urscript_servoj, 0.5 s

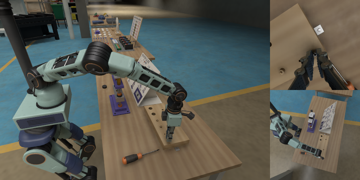R joints 43 63 34 69 -37 58 11, 595 -261 67, 0 0 -100, -27 -96 0, 10. Torso joints 358. Base. Camera 278 -740 699, 22 82 -53, 96 -26 0
servoj([0.7550, 1.1064, 0.6019, 1.2060, -0.6391, 1.0149, 0.1861])
rq_move(237)
set_torso([0.358])
set_base([0.000, 0.000, 0.0000])

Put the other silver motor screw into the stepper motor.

servoj([0.7720, 1.0755, 0.6378, 1.2205, -0.6501, 1.0470, 0.1727])
rq_move(254)
